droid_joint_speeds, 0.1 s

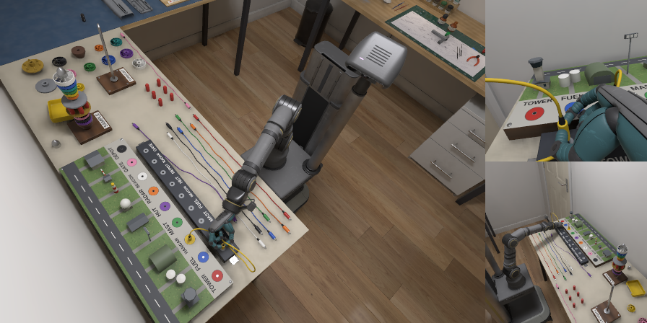R joints -23 9 -2 97 14 13 51, 577 242 48, 31 74 -60, 92 -39 -1, 2, tips 14 29 90, 16 49 92, 6 38 53. Torso joints 231. Base. Camera 805 411 987, -43 -33 -84, -75 65 13

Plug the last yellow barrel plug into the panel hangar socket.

[0.04, 0.00, 0.03, 0.02, 0.06, -0.02, -0.07, 1.00, 0.000, 0.000, 0.000, 0.000, 0.000, 0.000, 0.000, 0.000, 0.000, 0.000, 0.000, 0.000, 0.00]
